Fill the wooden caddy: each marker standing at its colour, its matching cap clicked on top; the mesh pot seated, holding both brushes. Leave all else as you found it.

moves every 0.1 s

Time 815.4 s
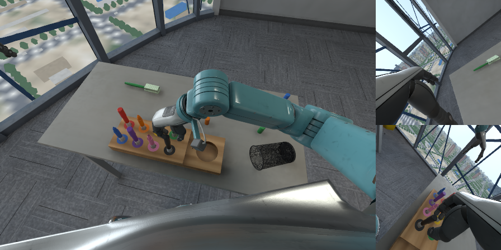C559 R486609302507600498405508531032t515523624i521570625m504570625e574584294 L375575334500599514500514401096t515512623i521394624m504394625e373564240 E490560

R502508500499500498500
R500510500
R501511500
R503514499m500501500
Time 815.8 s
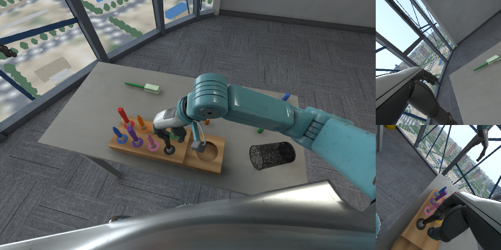C559 R486612303507600498405507531029t515523624i521567624m504567624e574584294 L375575335500599514500514401096t515512623i521394624m504394625e373564240 E490560

R504517499m500503501
R504517500i500504502m500505502
R504514500i500507503
R503502501i500509503m500508503
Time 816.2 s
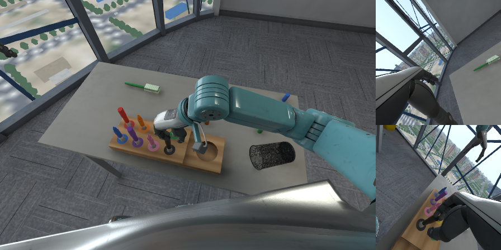C559 R486612303506600498405506531028t515523625i521565624m504567624e575585293 L375575335500599514500514401096t515512623i521394624m504394625e373564240 E490560

R501492501i501511503m501508504
R500491501i501509502m501506503
Ri500502500m500501500
Ri500497499m499497498
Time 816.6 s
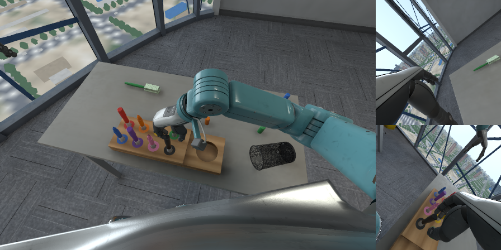C559 R487609302508600497405509531036t515523624i521574626m504574627e574583295 L375575334500599514500514401096t515512623i521394624m504394625e373564240 E490560

Ri500496499
hold
Ri500498500m500499500
R499500500
hold
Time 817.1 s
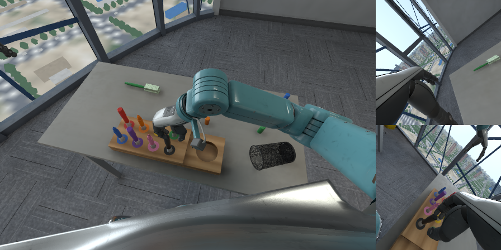C559 R486609302508600497405509531033t515523625i521570626m504571625e573583295 L375575334500599514500514401096t515512623i521394624m504394625e373564240 E490560

hold
hold
R504490503500501500500t500498500i500503500m500502500
R511482506501503500500
R524488514501506501500
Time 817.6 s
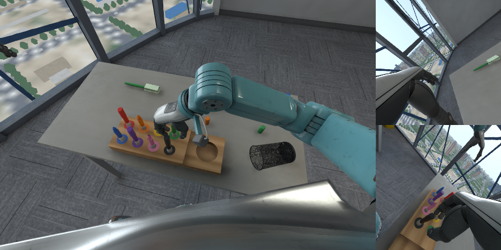C559 R488605304508600497406509533036t515522625i521572626m504572625e575582296 L375575334500599514500514401096t515512623i521394624m504394625e373564240 E490560

R537501521501509501500
R545509525501511501500
R547511526501512501500
R547511526501512501500
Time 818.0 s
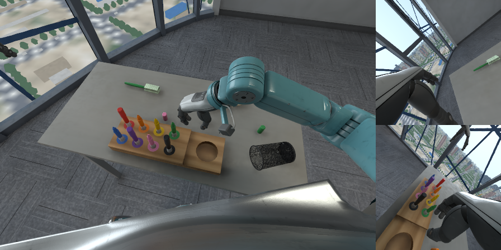C559 R506607313506600498412506547037t515521625i521573626m504573625e592579290 L375575334500599514500514401096t515512623i521394624m504394625e373564240 E490560

R547511526501511501500
R547511526501511501500
R547511526501511501500
R547511526502512500500
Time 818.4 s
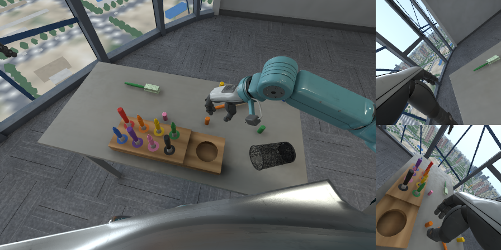C559 R526612325504600498421504561037t515521625i521573626m504573625e608573280 L375575334500599514500514401096t515512623i521394624m504394625e373564240 E490560

R547511526502512500500
R547511526501511501500
R547511526501511501500
R547511526502512501500
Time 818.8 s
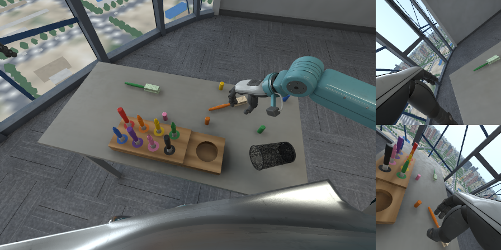C559 R546617336503600499432502574037t515521625i521573626m504573625e617565273 L375575334500599514500514401096t515512623i521394624m504394625e373564240 E490560

R546511525502512501500
R546511526501511501500
R547511526501511501500
R547511526501511500500
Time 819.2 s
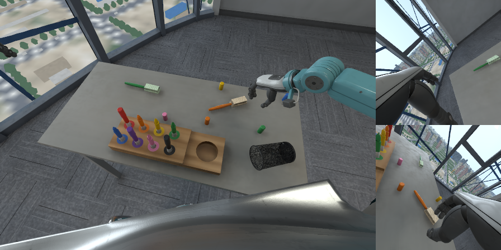C559 R566621347501600501446500584037t515521625i521573626m504573625e621561269 L375575334500599514500514401096t515512623i521394624m504394625e373564240 E490560

R547511526502512500500e502495500
R546511526502512501500
R547511525501511501500
R547511525501511501500
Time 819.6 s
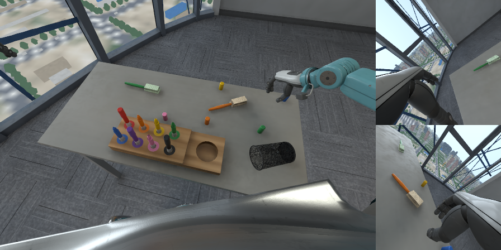C559 R586626358500600502461498592037t515521625i521573626m504573625e621560270 L375575334500599514500514401096t515512623i521394624m504394625e373564240 E490560

R546511526502512500500
R544510525502511500500
R540510522501510501500
R529512516501507500500
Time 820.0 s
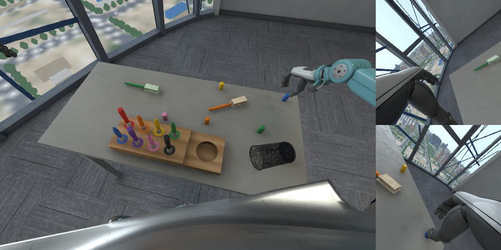C559 R605630368498600504476495597037t515521625i521573626m504573625e617564274 L375575334500599514500514401096t515512623i521394624m504394625e373564240 E490560

R517515510501504500500
R507510504
R502504501500501499500
hold
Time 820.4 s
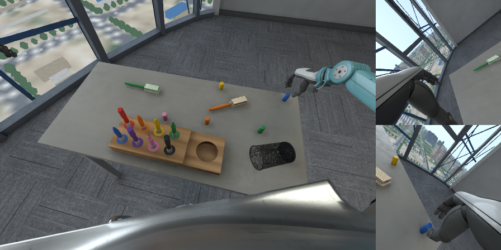C559 R609635371499600505480495598037t515521625i521573626m504573625e614567276 L375575334500599514500514401096t515512623i521394624m504394625e373564240 E490560

hold
R500507500
R500515500
R500519500
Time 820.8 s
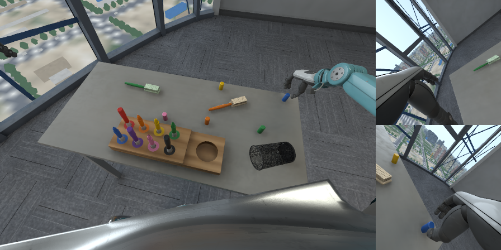C559 R609638371499600505480495598037t515521625i521573626m504573625e613569277 L375575334500599514500514401096t515512623i521394624m504394625e373564240 E490560

R500518500t500504500i500496500m500497500
R500513500t500509500i500490500m500491500
R500508500t500504500i500495500m500497500
R501504500t501506499i499496499m500498499
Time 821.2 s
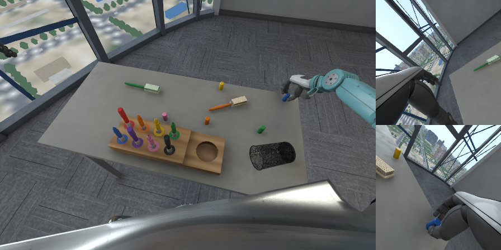C559 R609643371499600505480495598024t515527625i521566626m504567625e610572278 L375575334500599514500514401096t515512623i521394624m504394625e373564240 E490560

R500502500t500502500i500496500m500497500
Rt500504500i500495500m500495500
Rt500503500
Rt500501500m500499500
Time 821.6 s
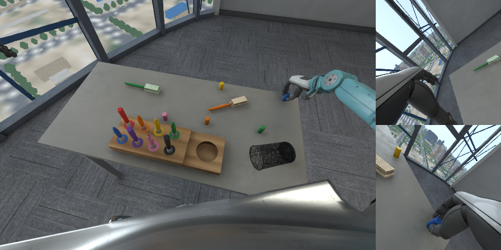C559 R609644371499600505480495598017t515531624i521561626m504563625e610572279 L375575334500599514500514401096t515512623i521394624m504394625e373564240 E490560

Rt500505499i500496499m500499500
R500498500t501509498i500493498m500497499
R497489499t501507498i500495498m500498499
R491480496500499500500t500503499i499497499
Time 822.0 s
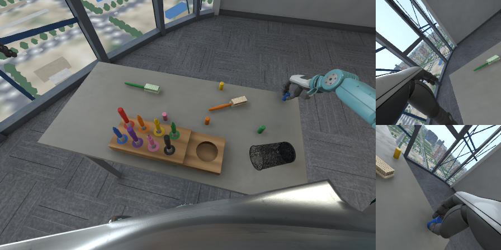C559 R609642370499600505480495598012t515533624i522559625m504562625e611571278 L375575334500599514500514401096t515512623i521394624m504394625e373564240 E490560

R476478491500497500500t500503499
R460482487500495500500t500505499i499496499m501498500
R451486485500494500500t501506499i500495499
R449488484500494501500t501507498
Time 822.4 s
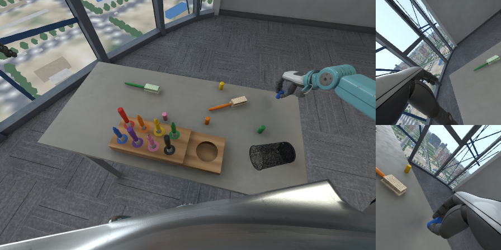C559 R594634366499600505474495596013t515533624i521559625m504562625e617567273 L375575334500599514500514401096t515512623i521394624m504394625e373564240 E490560

R449488483500494501500t501508498m500497499
R449488483500494501500i500495499
R449488484500494501500t500505499i500496499e498502502
R449488484499494500500t500504499m500498499
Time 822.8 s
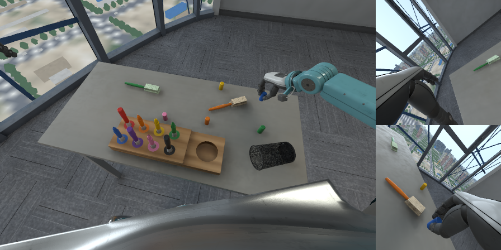C559 R572629359498600505465494594012t515533624i522559626m504562625e617568272 L375575334500599514500514401096t515512623i521394624m504394625e373564240 E490560

R449488484499494500500t500503499i499497499
R448488484500494501500t500502499i499498499
R449488484500494501500i500499500m500499500
R449488484500494500500
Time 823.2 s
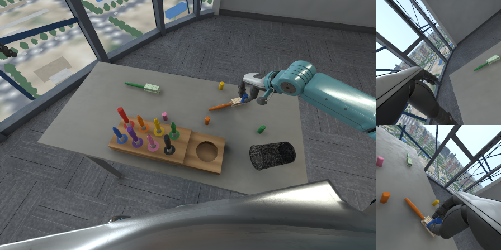C559 R550624352498600505458494590013t515532624i521559625m504562625e612572275 L375575334500599514500514401096t515512623i521394624m504394625e373564240 E490560

R448488484500494500500t501505499i500497499
R449488484499494500500t501504500
R449488483499493500500
R449488483500494501500i499498499m500498499
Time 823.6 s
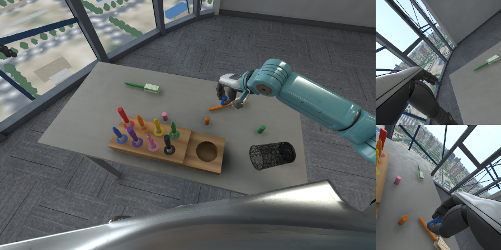C559 R528619345498600504449495586013t515532625i521558625m504562625e602579281 L375575334500599514500514401096t515512623i521394624m504394625e373564240 E490560

R449488484500494501500t500503499m500499499
R449488484500494500500t500502499i500499500
R449488484500494500500
R449488484500494500500t500501499i500499500
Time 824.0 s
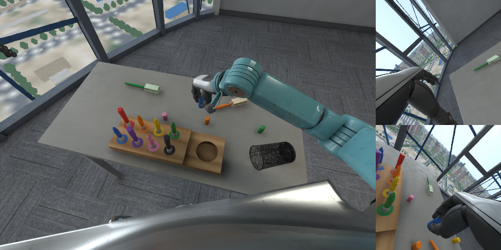C559 R507613338497600504442495581013t515532624i521559626m504562625e587584287 L375575334500599514500514401096t515512623i521394624m504394625e373564240 E490560

R449488484500494500500t500502499m500499500e460503517
R449488483500494500500t500503499i500498499
R449488483500494500500t500505499i500497499
R449488484500494500500t500506499m500498500
